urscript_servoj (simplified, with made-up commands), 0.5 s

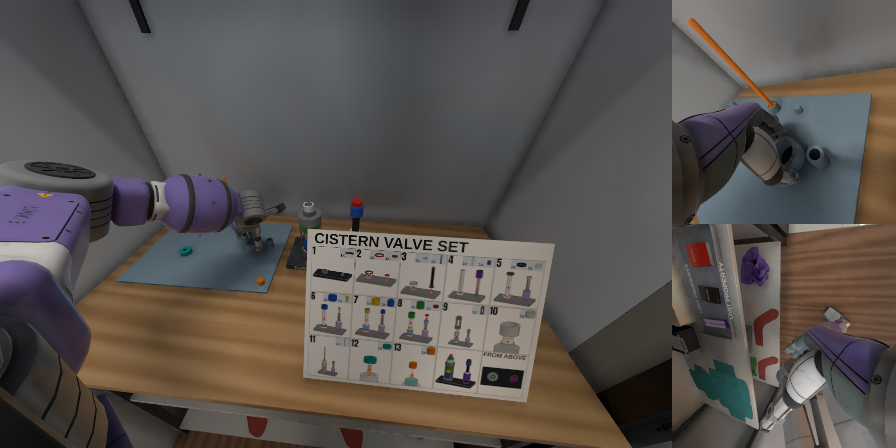R joints -22 30 -10 104 -100 42 -117, 140 -107 677, 11 99 -12, 17 -14 -97, 96, tips 15 -12 123, 21 106 124, 4 106 125, -13 107 122. L joints 105 78 -110 87 48 -65 106, 443 578 847, 0 0 -100, -22 -98 0, 44, tips 15 -16 124, 24 -75 125, 6 -75 125, -10 -40 62. Torso joints 443. Base. Head 35 37. Camera 153 50 1340, 65 45 -61, 57 -82 0
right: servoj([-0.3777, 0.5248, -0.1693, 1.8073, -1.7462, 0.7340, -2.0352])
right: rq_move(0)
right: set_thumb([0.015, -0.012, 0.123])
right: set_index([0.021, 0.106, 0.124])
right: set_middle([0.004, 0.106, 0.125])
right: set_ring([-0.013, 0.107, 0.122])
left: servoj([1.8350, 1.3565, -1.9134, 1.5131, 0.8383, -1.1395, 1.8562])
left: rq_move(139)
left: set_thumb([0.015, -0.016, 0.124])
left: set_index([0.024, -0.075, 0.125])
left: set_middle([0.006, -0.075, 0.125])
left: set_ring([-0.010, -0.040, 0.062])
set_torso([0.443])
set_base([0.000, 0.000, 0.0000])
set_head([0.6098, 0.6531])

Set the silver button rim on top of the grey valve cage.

right: servoj([-0.3779, 0.5248, -0.1692, 1.8069, -1.7455, 0.7339, -2.0361])
left: servoj([1.8747, 1.3871, -1.8786, 1.5545, 0.8507, -1.2010, 1.8111])
left: rq_move(178)
left: set_thumb([0.016, -0.025, 0.123])
left: set_index([0.024, -0.070, 0.125])
left: set_middle([0.006, -0.070, 0.124])
left: set_ring([-0.010, -0.041, 0.058])
set_base([0.000, 0.000, 0.0001])
